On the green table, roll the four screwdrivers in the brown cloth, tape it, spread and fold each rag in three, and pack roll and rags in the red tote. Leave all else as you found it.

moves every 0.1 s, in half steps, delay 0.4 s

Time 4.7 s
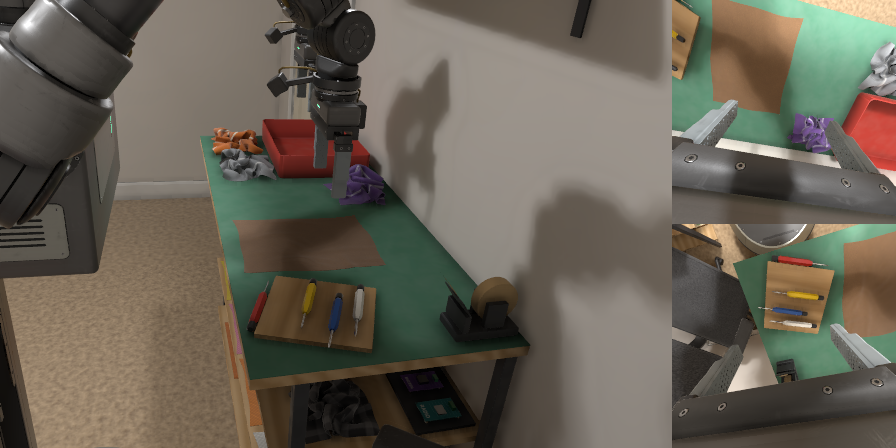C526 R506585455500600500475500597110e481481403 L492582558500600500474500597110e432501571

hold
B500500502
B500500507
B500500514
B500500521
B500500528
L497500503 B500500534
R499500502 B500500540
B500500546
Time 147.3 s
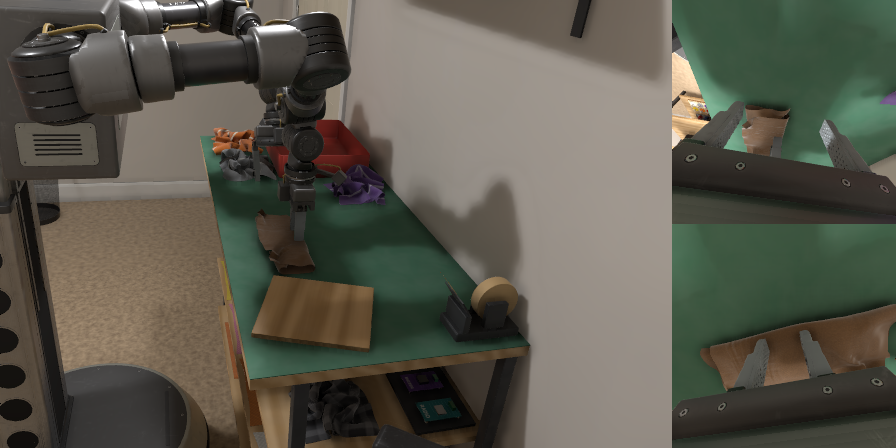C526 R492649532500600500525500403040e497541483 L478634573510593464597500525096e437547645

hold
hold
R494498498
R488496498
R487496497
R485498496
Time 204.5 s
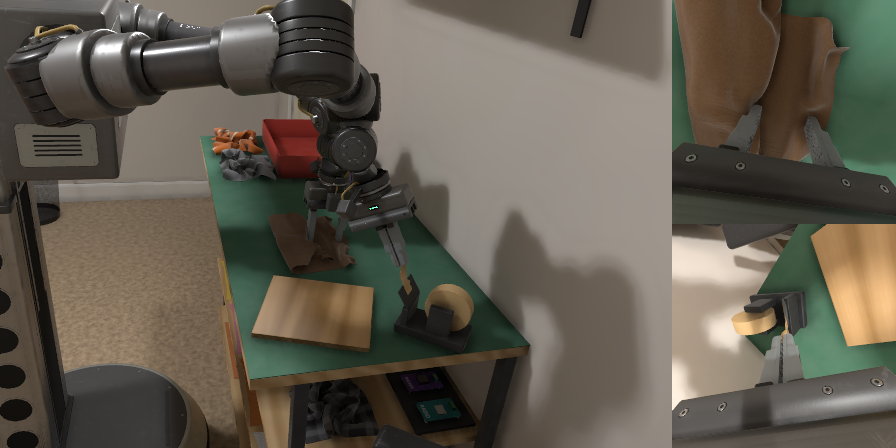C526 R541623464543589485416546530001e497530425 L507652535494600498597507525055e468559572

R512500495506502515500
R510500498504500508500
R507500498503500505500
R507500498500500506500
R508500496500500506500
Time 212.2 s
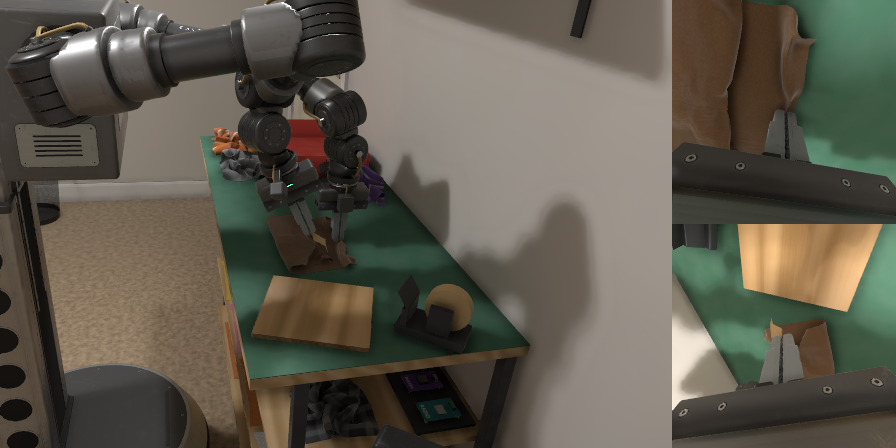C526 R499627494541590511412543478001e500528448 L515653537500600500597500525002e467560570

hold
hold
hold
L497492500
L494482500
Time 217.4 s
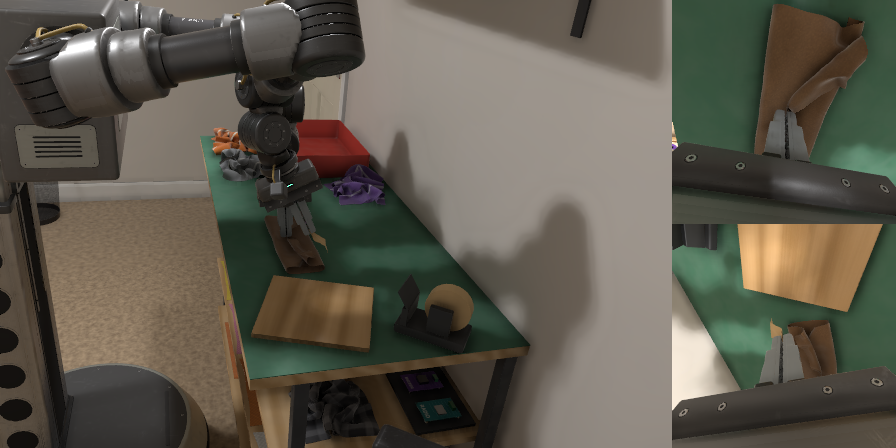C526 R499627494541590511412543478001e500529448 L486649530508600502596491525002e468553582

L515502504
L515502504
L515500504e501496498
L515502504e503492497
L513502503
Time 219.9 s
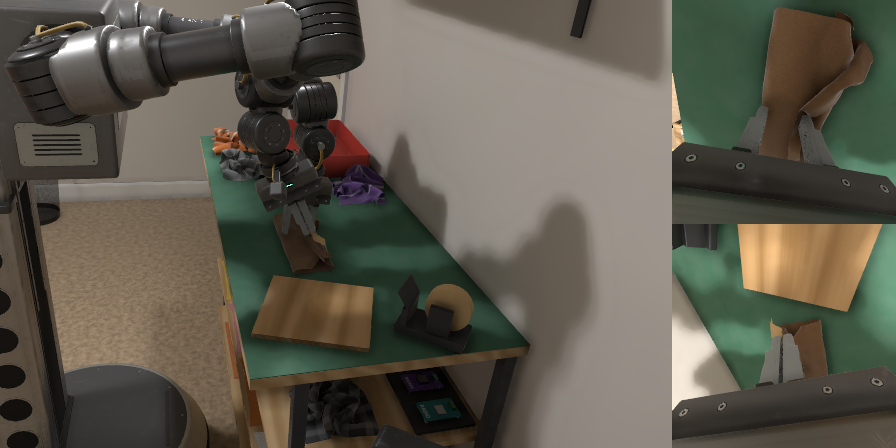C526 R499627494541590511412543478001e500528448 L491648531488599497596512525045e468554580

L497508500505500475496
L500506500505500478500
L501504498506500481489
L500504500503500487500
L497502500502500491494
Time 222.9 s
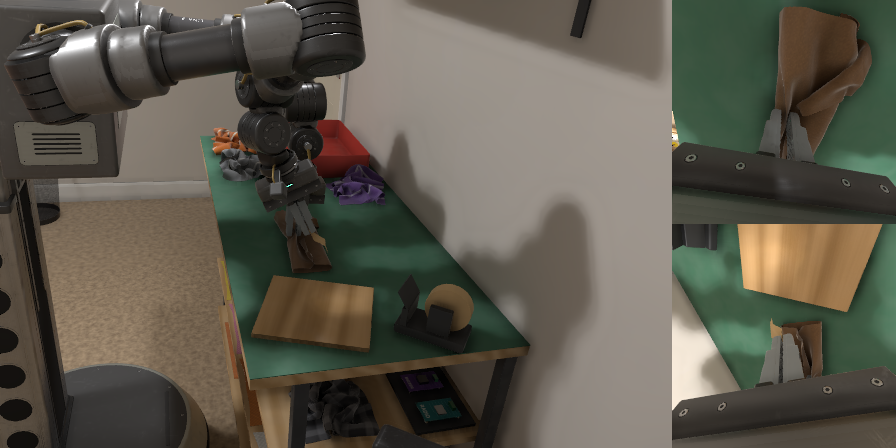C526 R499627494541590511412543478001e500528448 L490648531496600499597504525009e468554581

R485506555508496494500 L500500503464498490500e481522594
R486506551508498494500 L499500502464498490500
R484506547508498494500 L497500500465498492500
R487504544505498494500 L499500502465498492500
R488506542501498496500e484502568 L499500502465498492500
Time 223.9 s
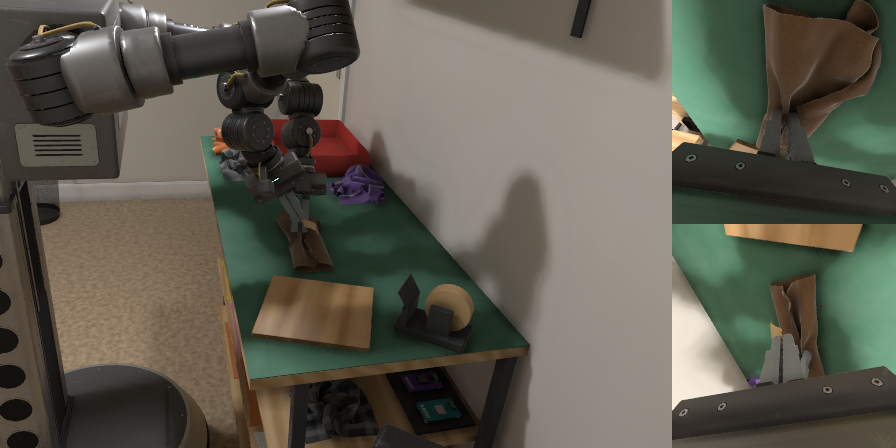C526 R494629513547586520417551479001e498532472 L493648532506589456597506525009e458565615

hold
hold
L500502497500500500500
R499500502
hold
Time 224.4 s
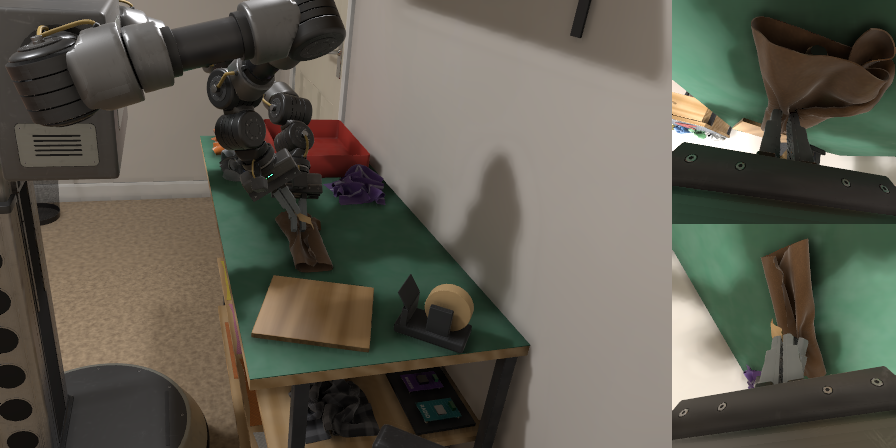C526 R491631523551584520419554479001e493530487 L493647533513571431597506525009e448577629

hold
R501500498
hold
hold
hold
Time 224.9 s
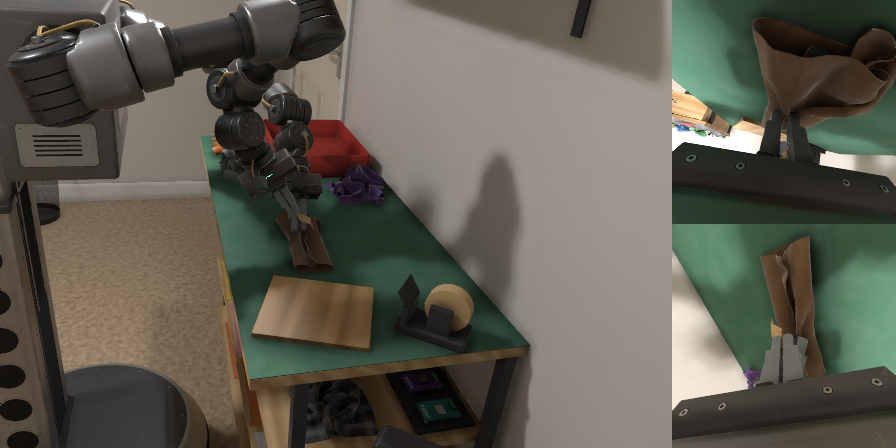C526 R491631523551584520419554479001e493530487 L493647533513570430597506525009e447577629

hold
R505510504
R510520506
R512524508
R510522506
R509520505
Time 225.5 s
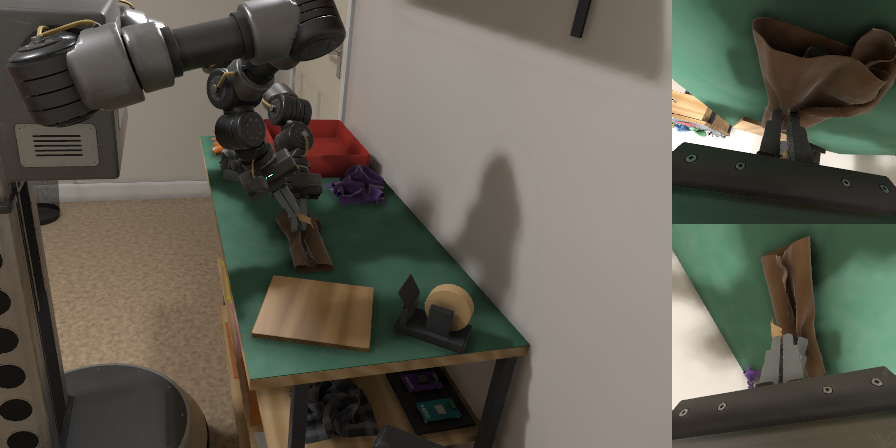C526 R491631523551584520419554479001e493530487 L493647533513570430597506525009e447577629

R506518505
R505516504
R503516503
R503516500
R501514498499500502500
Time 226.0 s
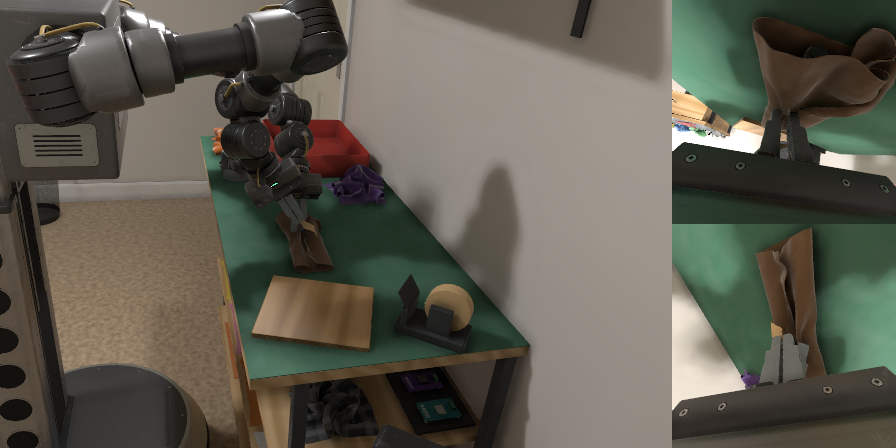C526 R493636525551584520418554479001e495536486 L493647533513570430597506525009e447577629

R497514497499500504500
R496514499499500507500
R494514500498500509500
R494514500495500512500
R496514499493500518500
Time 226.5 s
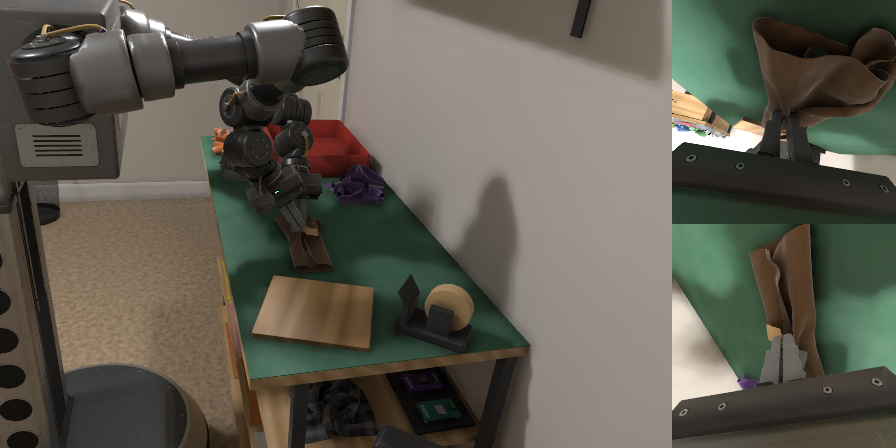C526 R494640525550584520418554479001e495540485 L493647533513570430597506525009e447577629

R496512499492500522500
R497508497494500516500
hold
hold
hold
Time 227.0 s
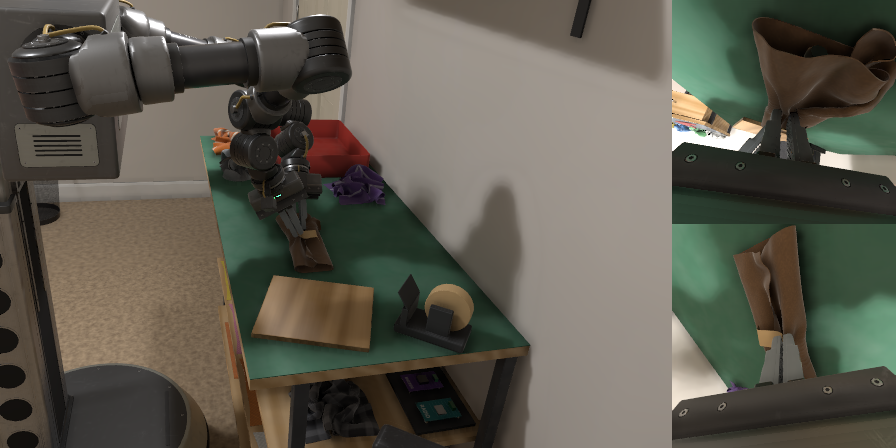C526 R493645525542589517413544478001e497542481 L493647533513570430597506525009e447577629

hold
hold
hold
hold
R498500499
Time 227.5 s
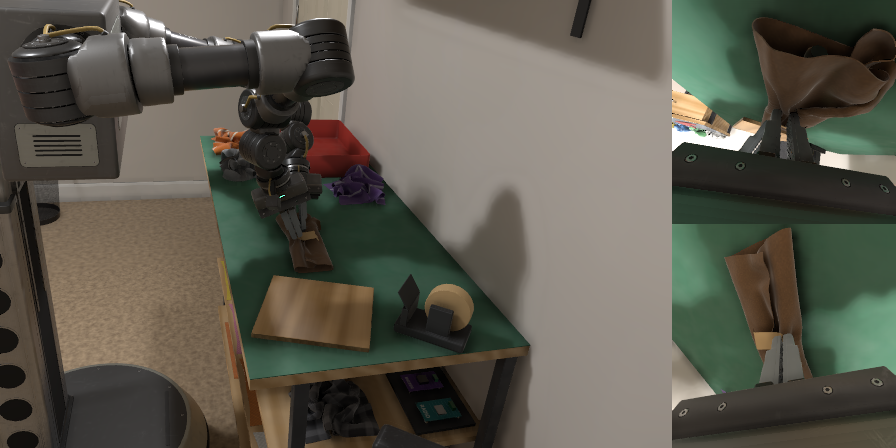C526 R492646525535593514410538477001e498543478 L493647533513570430597506525009e447577629

hold
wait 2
R500504500496500515500
R498506499490500528500e507496477
R498506499489502535500
R497506500489500535500
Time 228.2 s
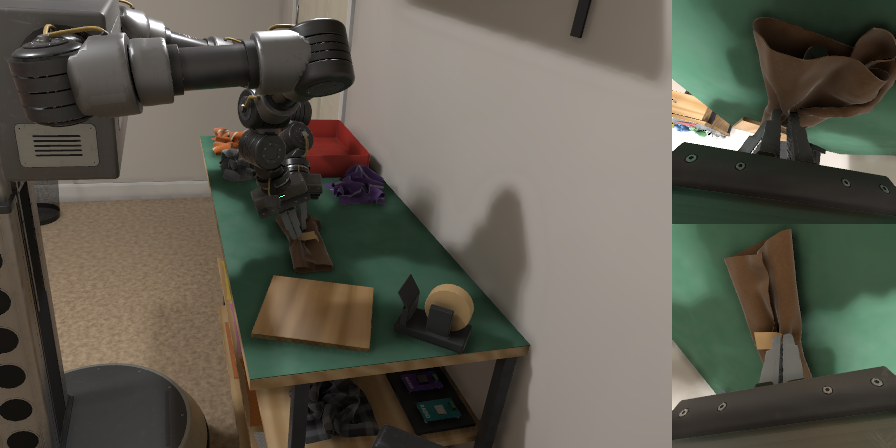C526 R492646525535592514410538477001e498543478 L493647533513570430597506525009e447577629

R496508499489500535500
R497506500490500531500
R498506499492500522500
R500506500493500515500
R500506500495500512500
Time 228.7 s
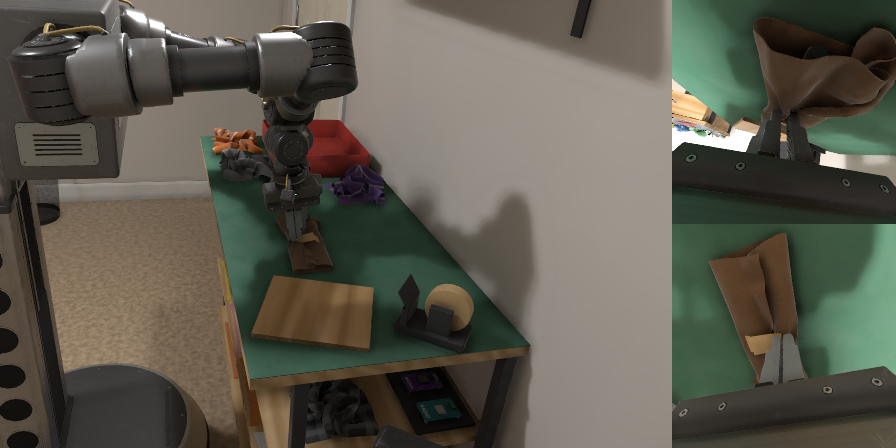C526 R491647524510599506404511475001e500543473 L493647533513570430597506525009e447577629

R500506500495500509500
R500504500498500506500
hold
hold
hold
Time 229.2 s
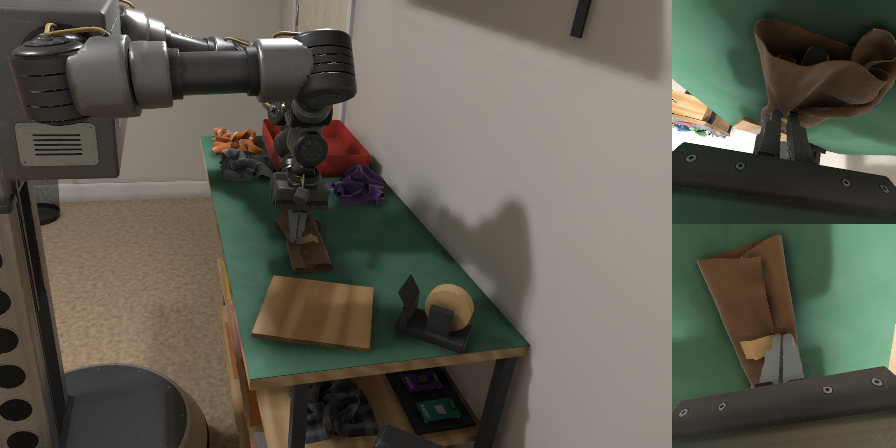C526 R491649524493600499403493475001e500546474 L493647533513570430597506525009e447577629

R498502499498500499510
R496502499
R494502498
R494500498501500498508
R493500499503500497500
R493500499504500493506
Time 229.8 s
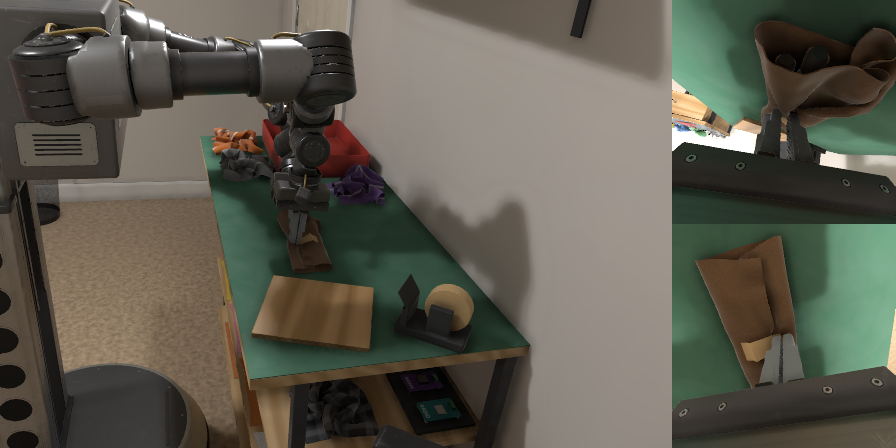C526 R491649524492600498404492475008e500546474 L493647533513570430597506525009e447577629

R491498498504500485500e497488503
R491498498505500478500
R487498497505500473500
R485500496506500471500
R487502497505500475500
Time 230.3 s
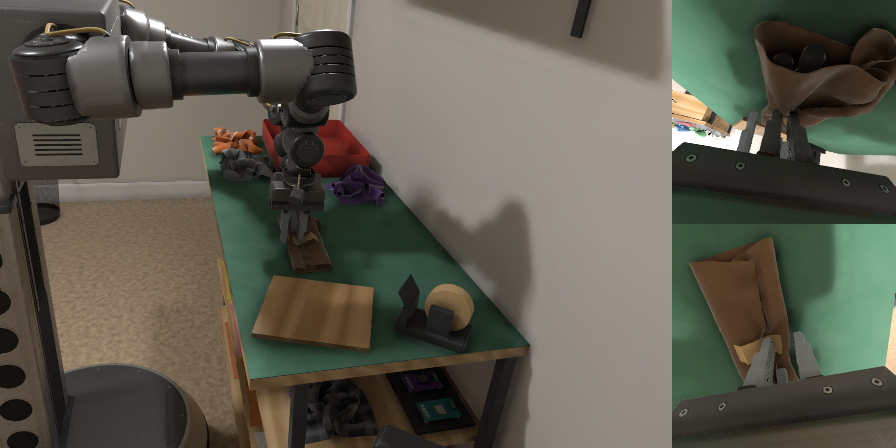C526 R489649524496600500403496475025e500546474 L493647533513570430597506525009e447577629

R488504498504500483503
R494506498502500494500
R498506499499500504500
R500504500
hold
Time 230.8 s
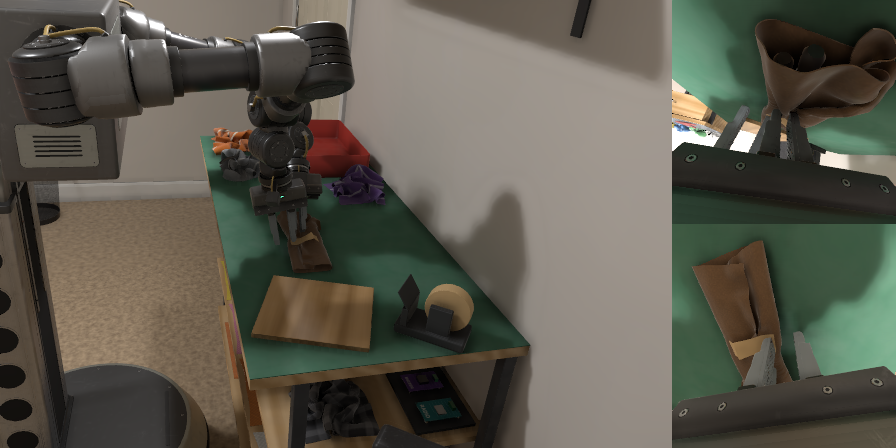C526 R486649523519598505405519475025e499544478 L493647533513571430597506525009e447577629

hold
hold
hold
R504494498
R510488498
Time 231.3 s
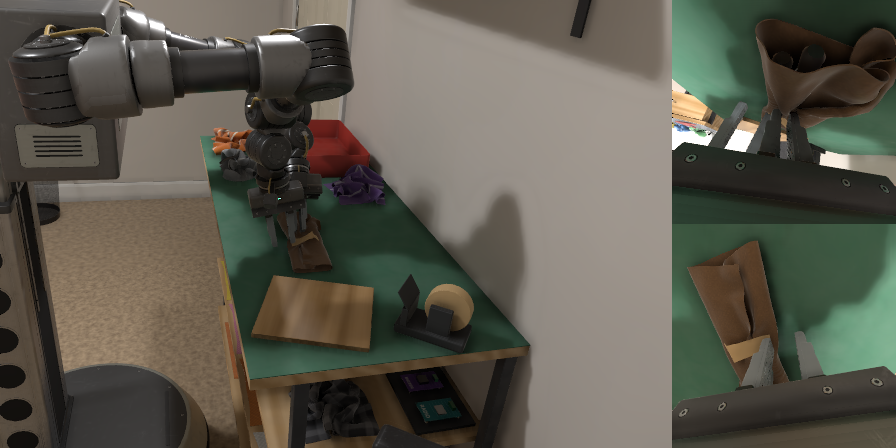C526 R485650523518598505405519475028e498545479 L493647533513571430597506525009e447577629

R520484501498500512500
R529484506493500523500
R535486508494500526500
R535492508496500520500
R528500508498500512500
R516508506
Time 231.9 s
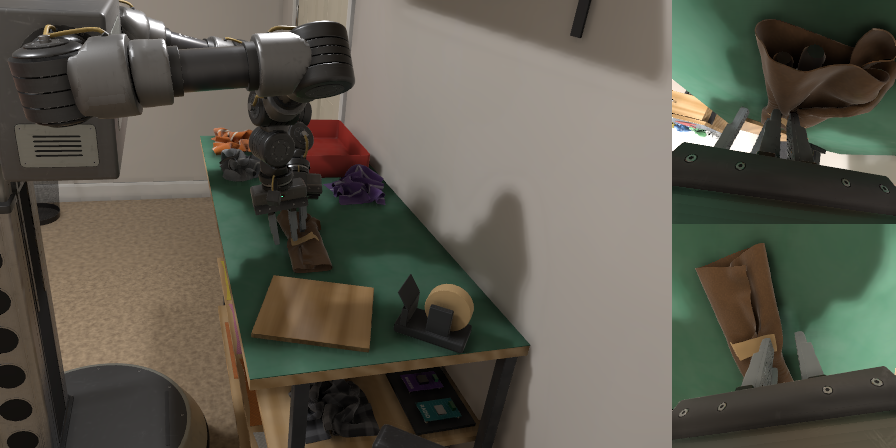C526 R487648523515599504404515475028e499543476 L493647533513570430597506525009e447577629

R507512504
R504514501
R503514500e498504509
R500512500
hold
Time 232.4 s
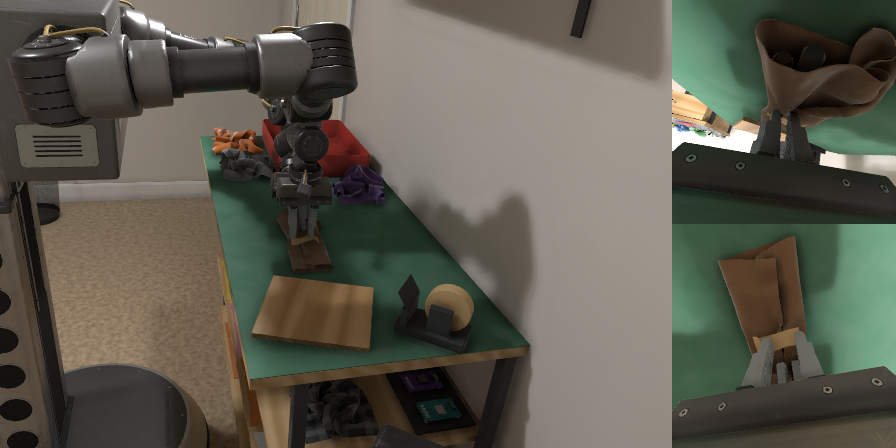C526 R495646525500600500403500475028e500544474 L493647533513571430597506525009e447577629

R498504499
R501498498
R503490500
R507488501
R513490503
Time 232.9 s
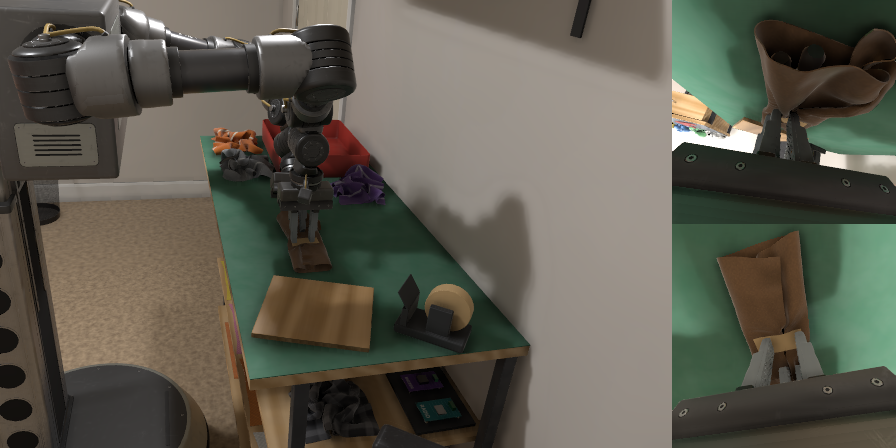C526 R495649525500600500403501475028e500544475 L493647533513571430597506525009e447577629

R515498504
R512506505
R507510501
R503510500
R500508500
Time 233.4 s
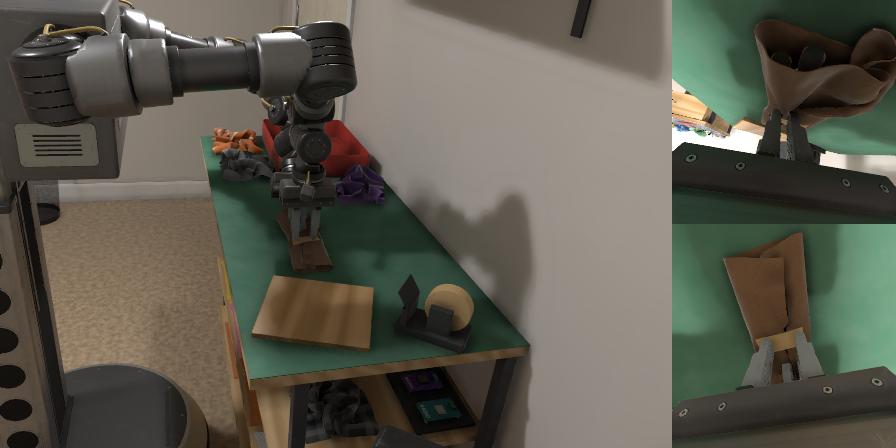C526 R497647525500600500403500475028e500543474 L493647533513571430597506525009e447577629

R500508500
hold
hold
hold
R498492499503500503500 L500494506500500500505
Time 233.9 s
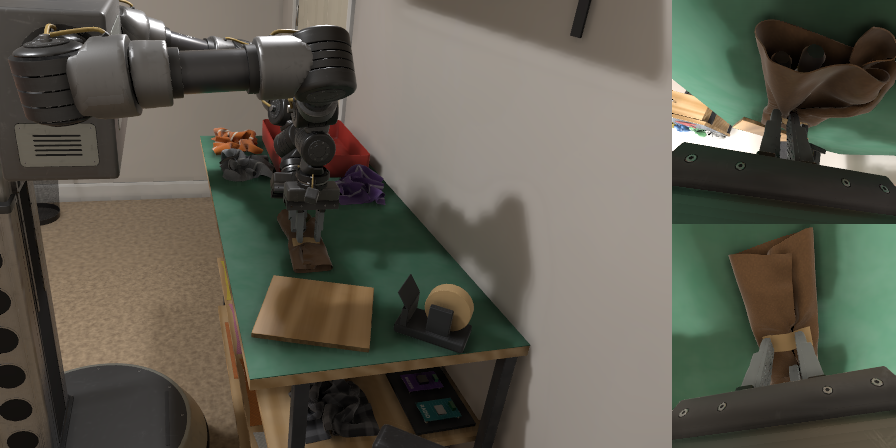C526 R498649526500600500403500475028e500545475 L493647533513571430597506525009e447577629

R500478497506500502500 L501488511500500500503
R505464491507498501500 L501482511
R507458482506494500508 L499480510501500498507
R515450470504488495500 L500478513506500500500
R524446460502480491516 L501478517510500501524
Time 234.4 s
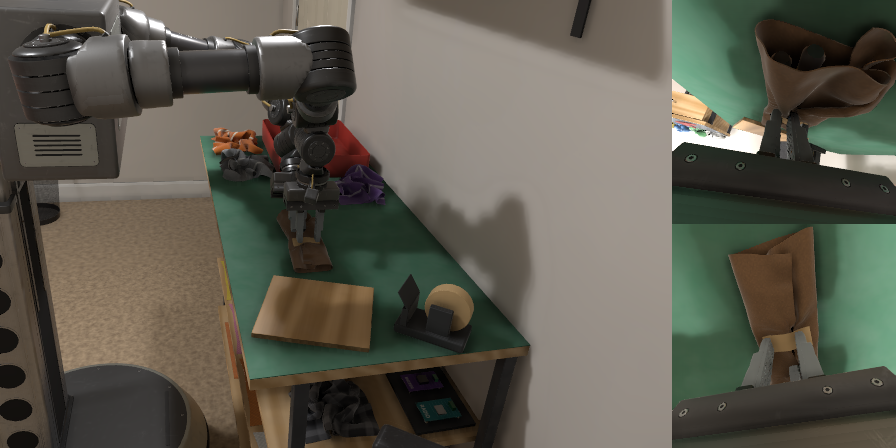C526 R498648526500600501403500475028e500544474 L492647533513571430597506525009e447577629

R530442452502476488500e497446445 L500476521517500501500
R532446446501476490507e494446442 L498476521523500501519
R539452441498476487500e491450448 L499474520523502501500
R546458434493476486507e489456454 L500476521523502501516
R549464429489474485500 L500476521526500504500
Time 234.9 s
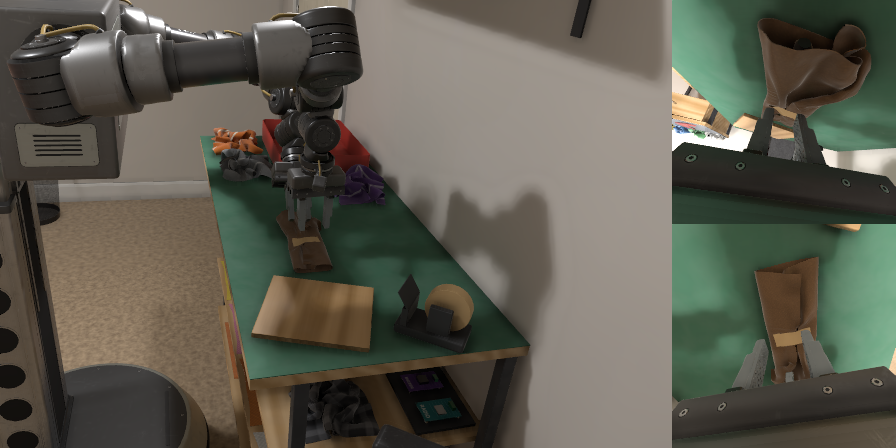C526 R502637520503600506406504467044e501535463 L493642537514573433597505525033e447572631

R552468426487476484507 L500476518527500505512
R555470426489476483500 L500476516530500507500
R553470425487476484508e492492444 L500476513533500507513
R555470426487476484500e494498440 L501476511535500508500e530434434
R555472429487476484504e493508437 L501478511532502509500
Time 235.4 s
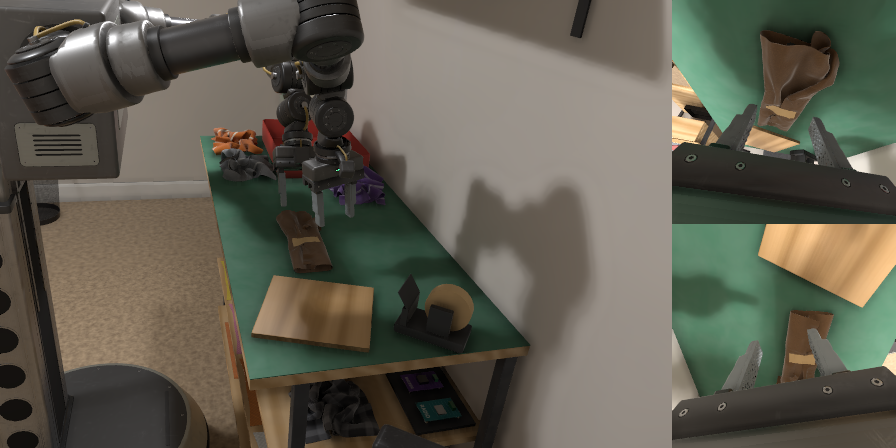C526 R513624504513599504417513446058e498523449 L493635543512586450597501525066e451559628

R554482433488476487500e494512448 L501486508520500507500
R554494436485478490500e494506466 L499494504509500502500
R556504440482480493500e498510477
R555510444481482494505e504526480
R555514444481482494500e506530484
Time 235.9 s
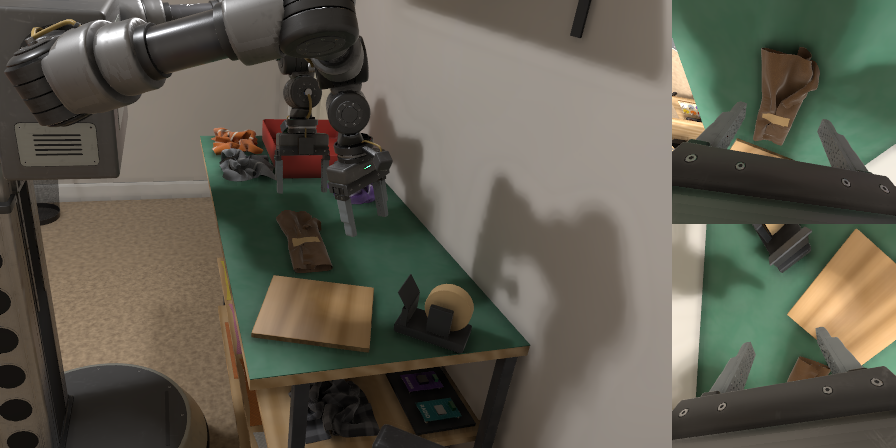C526 R527616484527596498434517427077e496520434 L493629547506597476597500525090e459543614

R556512446483482496503e503518490
R556512443483482496500e503520490
R552510447484484494500e504528485
R531508469490490497500e503522490
hold
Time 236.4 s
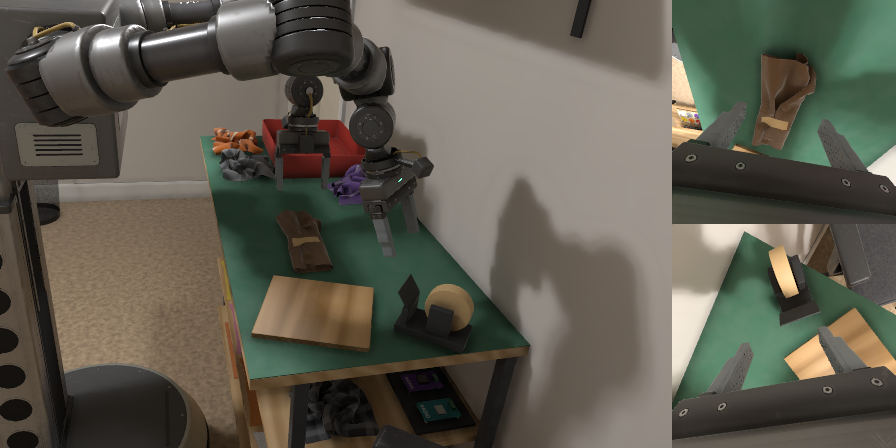C526 R542617468534593489450509414082e496525426 L493628547505598480597500525090e460541612

R500500500498498499500
hold
hold
hold
hold
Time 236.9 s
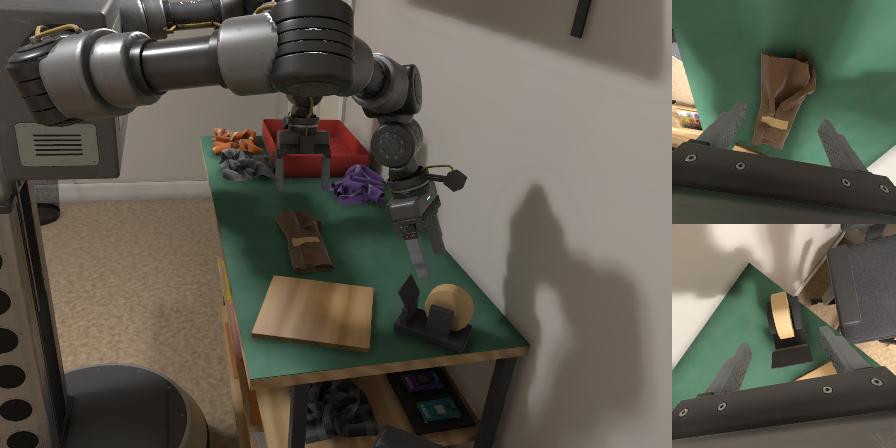C526 R553620458538591483460500408085e497530424 L493628547505598480597500525090e460541612

R505514497500502500497
R511530496500502500495
R514538493
R516538493500500500495
R515536492e504532495
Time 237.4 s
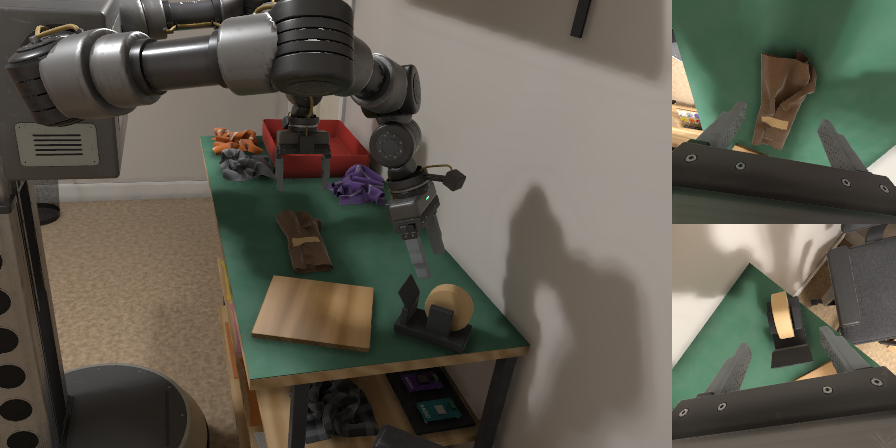C526 R553620458539591483460500408085e497530424 L493628547505598480597500525090e460541612

R512534495
R512530495
R512528495501500498497
R510526495
R510522495
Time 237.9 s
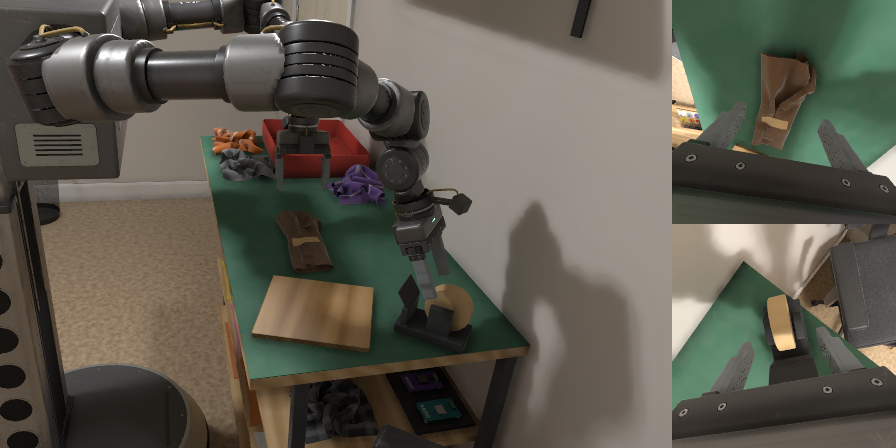C526 R556630456538591483459500409078e499537425 L493628547505598480597500525090e460541612

R508520496
R508522496500500500497 L500500500
R508522496
R508520496
R505512497
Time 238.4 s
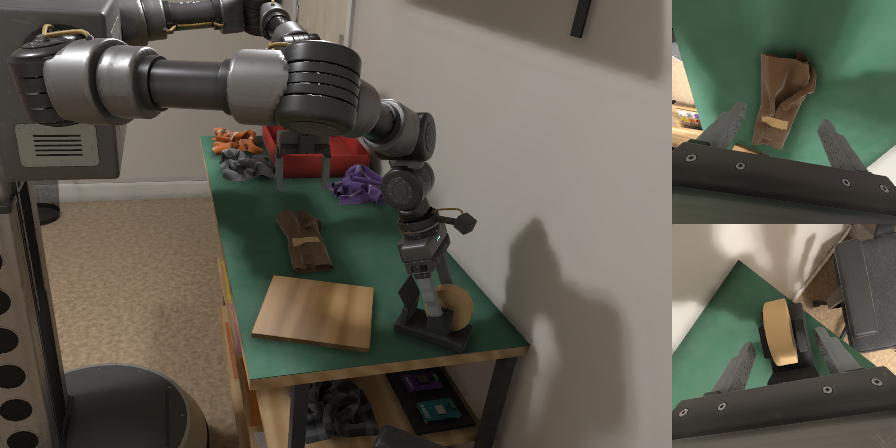C526 R559637455539591483459500409075e500542425 L493628547505598480597500525090e460541612

hold
hold
R499498502500500500460
R500498500500500500460
R500500500500500500460
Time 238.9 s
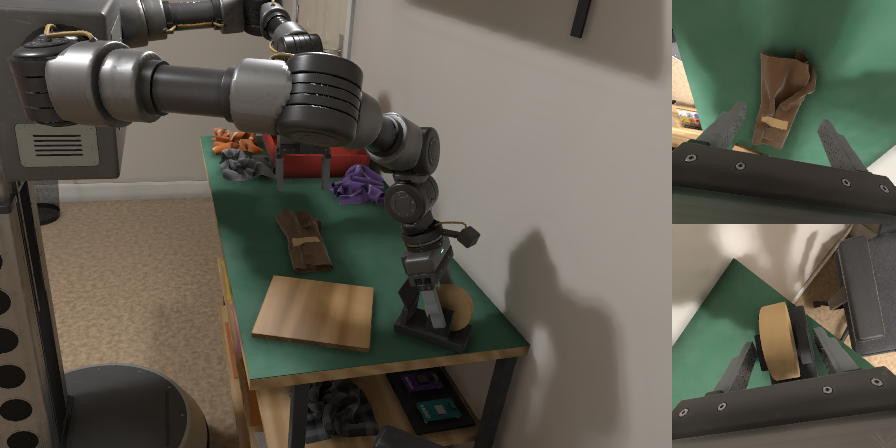C526 R561641454539591483459500409072e500546427 L493628547505598480597500525090e460541612

R500500500500500500460
R500500500500500500460
R500500500500500500490
R500500500500500500490
R500500500500500500490
hold
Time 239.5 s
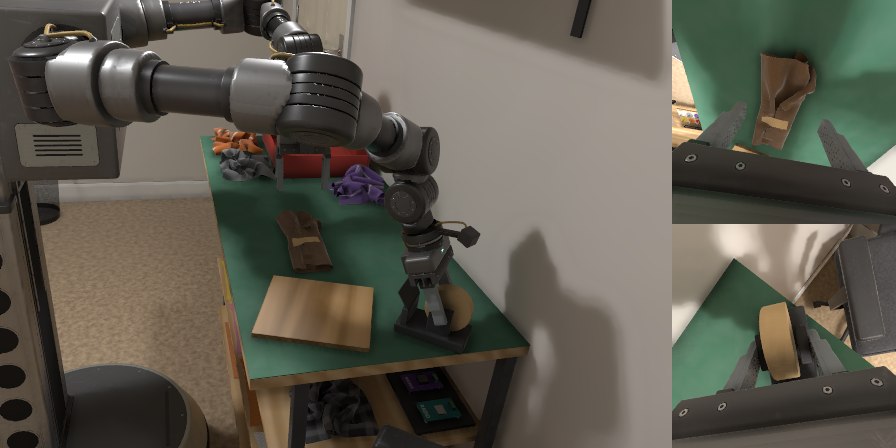C526 R561641454539591483459500409056e500546427 L493628547505598480597500525090e460541612

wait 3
R500496500
R500490500
R502486501500498500500
R506484502500496500500
R513482506500488497500
R522480511500480497500
R525478513501474498500e496500486
R522478514500472500500e496510483
R521482512501474498500
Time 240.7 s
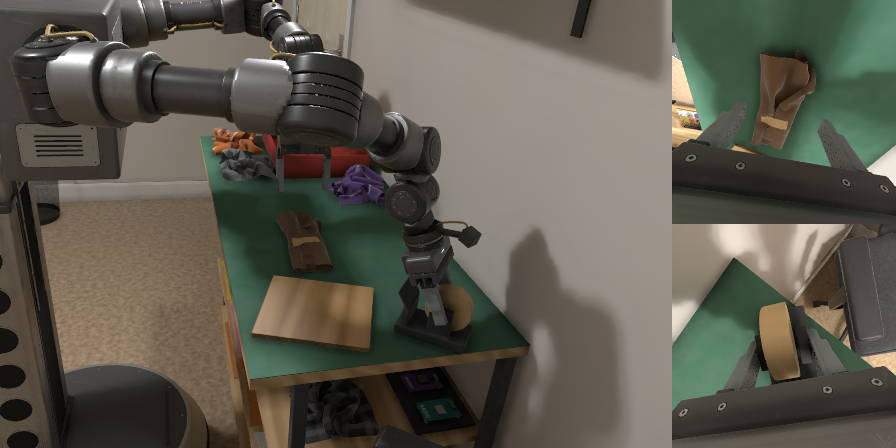C526 R561641454538591483460500408056e500546426 L493628547505598480597500525090e460541612

R519474511500476497500
R521474512500474497500
R522478514500474500500
R521486512500474500500
R522486511500474500500
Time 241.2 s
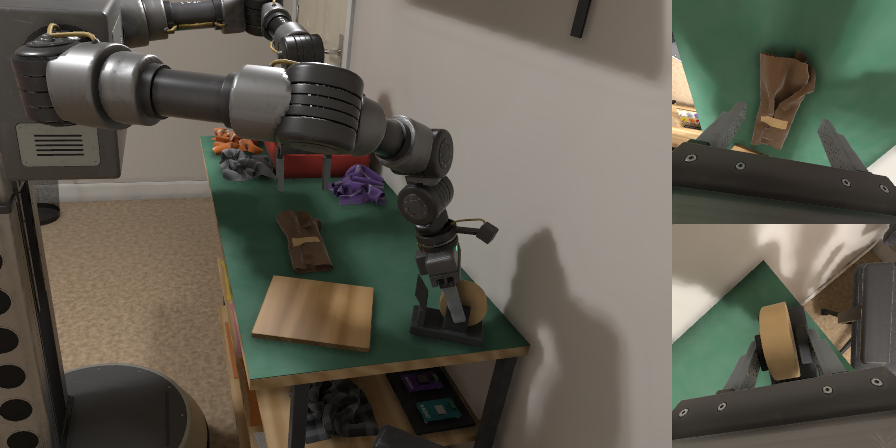C526 R568640457541591493482500402056e500548424 L493628547505598480597500525090e460541612

R521486510498474499500
R522484511500474497500
R519484511501474498500
R515486510500476500500
R509490508498486499500
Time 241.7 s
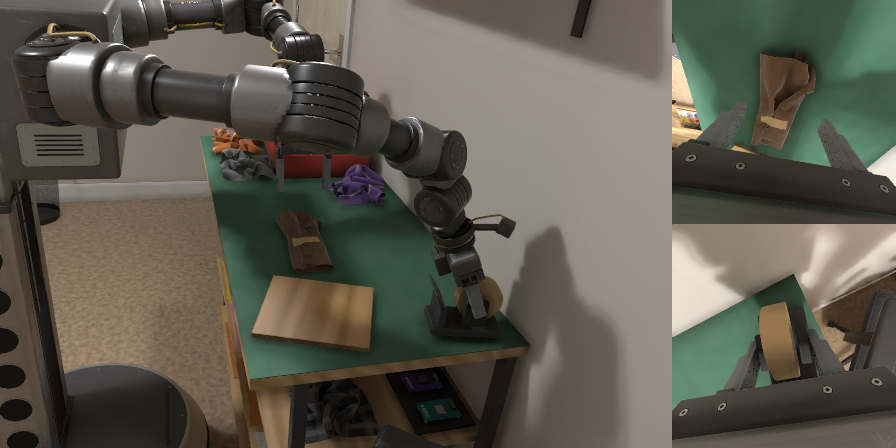C526 R575639459542591502504500400056e500549426 L493628547505598480597500525090e460541612

R505492504
R499492502500498500500
R496492502
R494494500
R496494499
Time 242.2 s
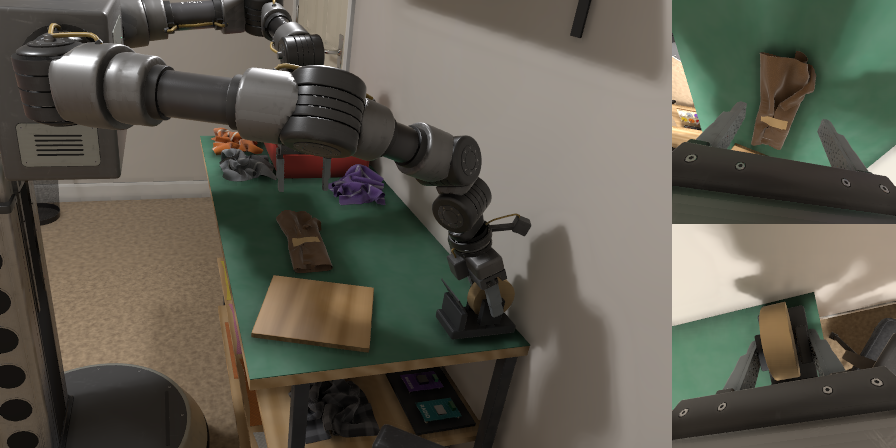C526 R581639462540591512527500404056e501550429 L493628547505598480597500525090e460541612

hold
hold
R497498500501500498524 L506492502503514497497
R494494500 L515486504508528494496
R487478497 L519482506509534492500
